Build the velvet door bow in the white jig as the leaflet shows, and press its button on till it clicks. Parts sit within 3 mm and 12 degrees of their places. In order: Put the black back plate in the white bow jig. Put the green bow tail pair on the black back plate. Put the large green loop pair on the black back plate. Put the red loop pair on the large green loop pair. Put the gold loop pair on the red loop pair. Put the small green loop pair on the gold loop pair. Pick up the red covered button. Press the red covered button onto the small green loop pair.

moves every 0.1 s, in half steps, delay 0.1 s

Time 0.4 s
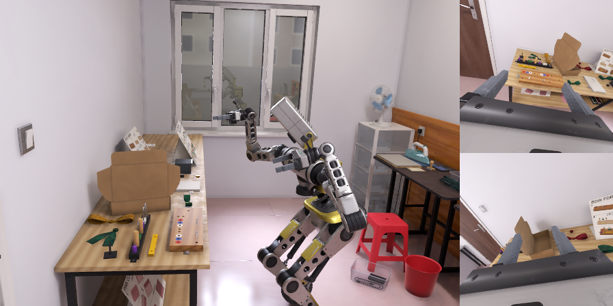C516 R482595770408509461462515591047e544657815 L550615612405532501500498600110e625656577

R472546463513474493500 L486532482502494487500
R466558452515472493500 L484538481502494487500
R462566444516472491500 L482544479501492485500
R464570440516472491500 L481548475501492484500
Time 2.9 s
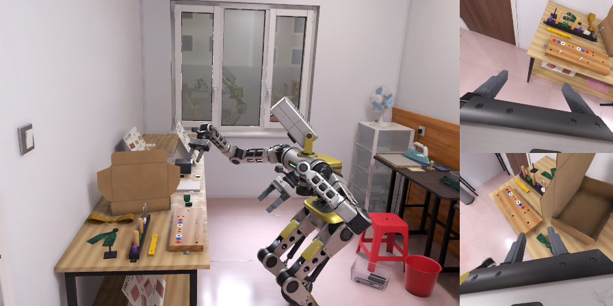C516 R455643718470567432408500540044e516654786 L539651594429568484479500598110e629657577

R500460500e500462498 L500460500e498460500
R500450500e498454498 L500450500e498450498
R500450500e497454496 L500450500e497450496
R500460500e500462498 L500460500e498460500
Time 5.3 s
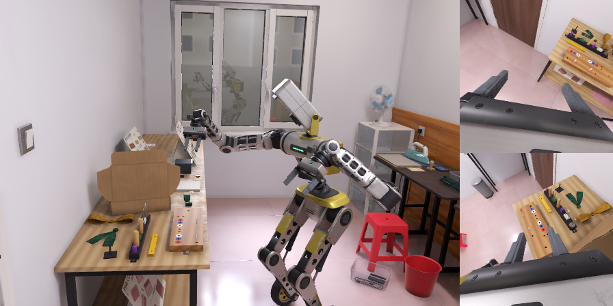C516 R457620678489567426401500515044e500631763 L569628580435568466454500589110e658634585

R502500500 B500500573
B500500570
B500500565
B500500558
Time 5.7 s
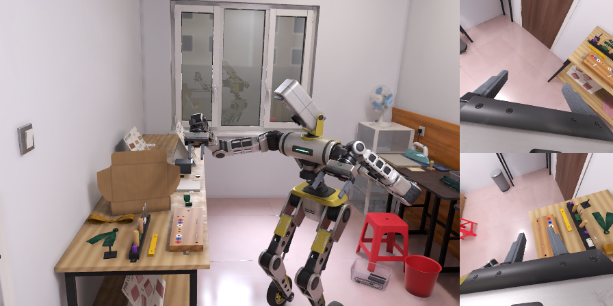C516 R467620644505567426400500493044e490631736 L598628573444568453436500577110e683634598

R499500502 B500500548
B500500537
L498500499 B500500525
R497500501 B500500512
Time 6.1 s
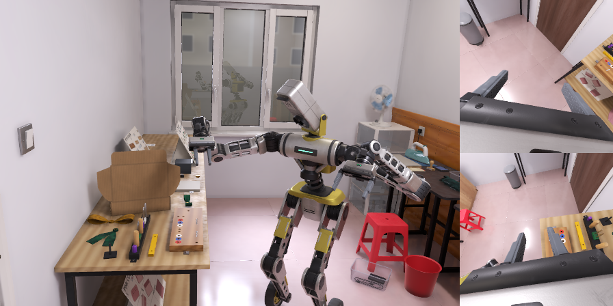C516 R477620625515567427402500480044e487631717 L616628573451568446426500567110e699634610

R497500503 L497500501 B503500503
L497500501 B510500499
B520500499
B529500500
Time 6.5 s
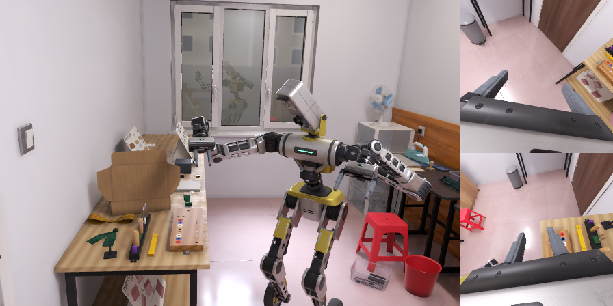C516 R476620622516567427402500479044e486631713 L616627570452568445425500566110e700634610

B537500501
B545500500
B552500500
B557500500
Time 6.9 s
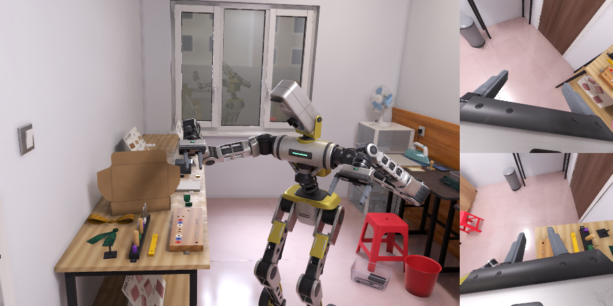C516 R466620607516567427402500479044e477631700 L606628556452568445425500566110e691634597

B561500500
B564500500
B566500500
B567500500
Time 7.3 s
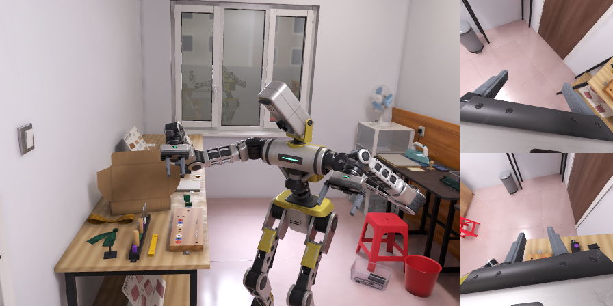C516 R450620584516567427402500479044e462631678 L590628533452568445425500566110e676634575

L500500500500502500500 B567500500
B565500500
B562500500
B558500500
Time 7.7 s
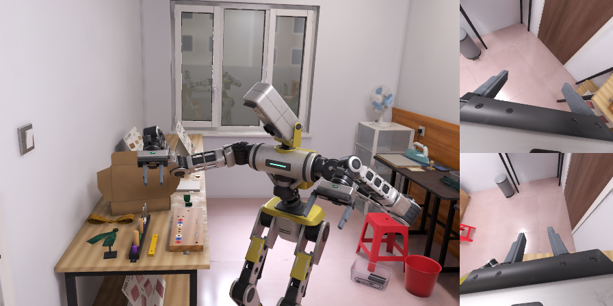C516 R433620560516567427402500479044e445631654 L574628508451568446426500567110e659634550

B553500500
B546500500
B538500500
B530500500
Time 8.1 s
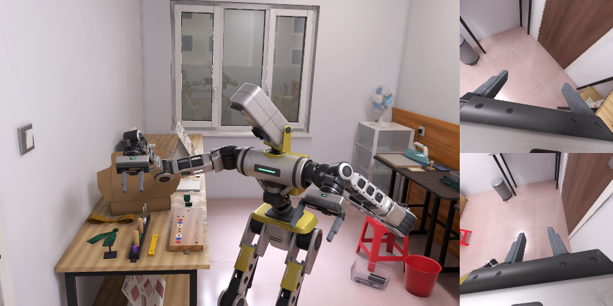C516 R421620541516567427402500479044e432631634 L561628489451568446426500567110e646634530

B522500500
B513500500
B504500498
B500500488
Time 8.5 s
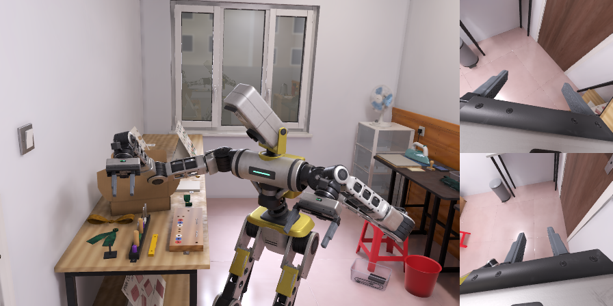C516 R416620534516567427402500479044e426631625 L556628482451568446426500567110e640634522

B499500472
R497502501 B500500456
R498500504 L497500501 B501500444
R499500504 B501500437
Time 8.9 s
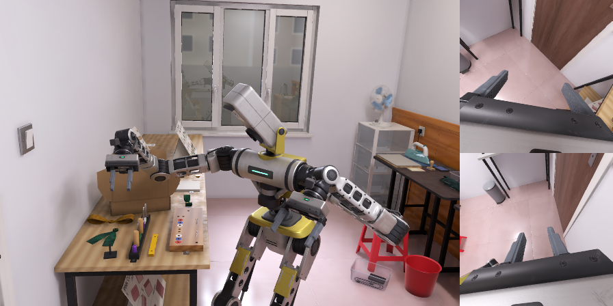C516 R409620549508567426401500489044e427631635 L543628483446568451433500574110e632634515

L498500499 B500500435
B500500439
B500500447
B500500460
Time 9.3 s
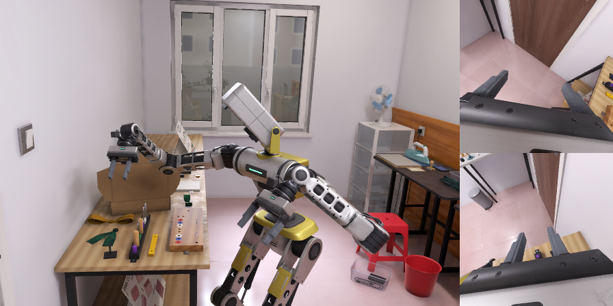C516 R398620578494567426400500508044e433631659 L517628487438568462448500586110e611634501

R500500498 B500500475
L502500500
R502500496 L504500498
hold
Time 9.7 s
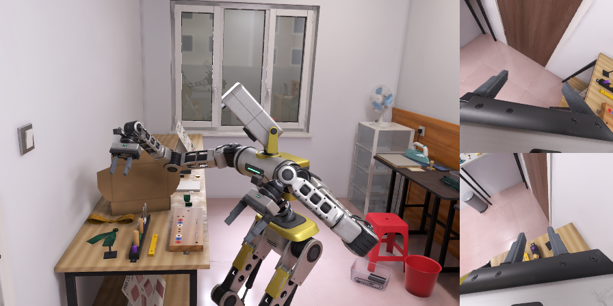C516 R396620587489567426401500514044e437631669 L510628490435568466454500589110e601634497

L500500500
R498500500
hold
hold
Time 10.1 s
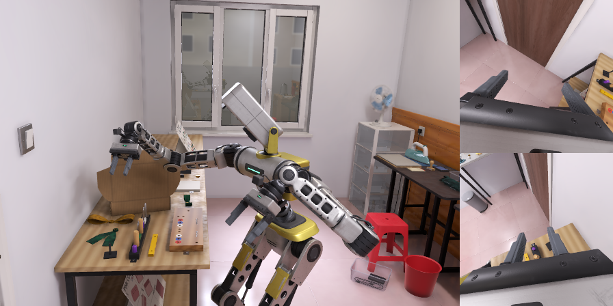C516 R396620587490567426401500514044e437631668 L510628489435568466454500589110e602634497

R496522502500496500500
R492546501502494500500
R488566503502494500500
R486580503502492500500
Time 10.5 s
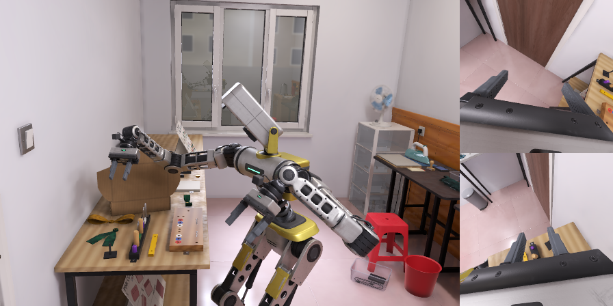C516 R395627587492567427401500511044e438633669 L510628489435568466454500589110e602634497

R482592503502490500500
R480598503500490500500
R482600505500492498500
R482598505502492500500
